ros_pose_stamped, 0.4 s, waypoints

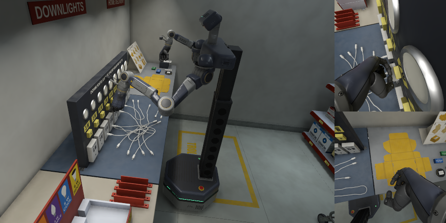R 357 -386 302, -27 51 -82, 69 -49 -53, 10, tips 17 29 106, 18 65 108, 6 43 75, -10 41 66, -21 39 59. L 623 279 175, 46 -41 -79, 10 -86 50, 0, tips 16 -40 106, 21 -54 107, 6 -43 73, -10 -40 65, -22 -39 59. Base. Camera 227 1400 850, 3 -86 -50, -99 -8 8
right_pose: {position: {x: 0.3567, y: -0.3865, z: 0.3021}, orientation: {x: -0.863, y: -0.407, z: 0.015, w: 0.301}}
right_gripper: {position: 0.0096}
right_thumb: {thumb_x: 0.0173, thumb_y: 0.0294, thumb_z: 0.1061}
right_index: {index_x: 0.0177, index_y: 0.0649, index_z: 0.1076}
right_middle: {middle_x: 0.0061, middle_y: 0.0431, middle_z: 0.0746}
right_ring: {ring_x: -0.0096, ring_y: 0.0406, ring_z: 0.0659}
right_little: {little_x: -0.0211, little_y: 0.0390, little_z: 0.0594}
left_pose: {position: {x: 0.6230, y: 0.2792, z: 0.1755}, orientation: {x: 0.939, y: 0.108, z: 0.219, w: 0.241}}
left_gripper: {position: 0.0000}
left_thumb: {thumb_x: 0.0161, thumb_y: -0.0397, thumb_z: 0.1060}
left_index: {index_x: 0.0215, index_y: -0.0540, index_z: 0.1071}
left_middle: {middle_x: 0.0064, middle_y: -0.0432, middle_z: 0.0731}
left_ring: {ring_x: -0.0096, ring_y: -0.0404, ring_z: 0.0650}
left_little: {little_x: -0.0216, little_y: -0.0391, little_z: 0.0586}
base: {forward: 0.0000, left: 0.0000, turn_left: 0.000}

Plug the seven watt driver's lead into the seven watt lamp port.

right_pose: {position: {x: 0.3565, y: -0.3863, z: 0.3022}, orientation: {x: -0.863, y: -0.407, z: 0.015, w: 0.301}}
right_gripper: {position: 0.0094}
right_thumb: {thumb_x: 0.0175, thumb_y: 0.0299, thumb_z: 0.1056}
right_index: {index_x: 0.0171, index_y: 0.0647, index_z: 0.1079}
right_middle: {middle_x: 0.0060, middle_y: 0.0432, middle_z: 0.0742}
right_ring: {ring_x: -0.0102, ring_y: 0.0405, ring_z: 0.0655}
right_little: {little_x: -0.0208, little_y: 0.0390, little_z: 0.0594}
left_pose: {position: {x: 0.5637, y: 0.2731, z: 0.1185}, orientation: {x: 0.966, y: -0.038, z: 0.220, w: 0.127}}
left_gripper: {position: 0.0132}
left_thumb: {thumb_x: 0.0170, thumb_y: -0.0273, thumb_z: 0.1061}
left_index: {index_x: 0.0184, index_y: -0.0659, index_z: 0.1079}
left_middle: {middle_x: 0.0057, middle_y: -0.0432, middle_z: 0.0737}
left_ring: {ring_x: -0.0096, ring_y: -0.0397, ring_z: 0.0655}
left_little: {little_x: -0.0206, little_y: -0.0391, little_z: 0.0598}
base: {forward: 0.0001, left: -0.0001, turn_left: 0.000}
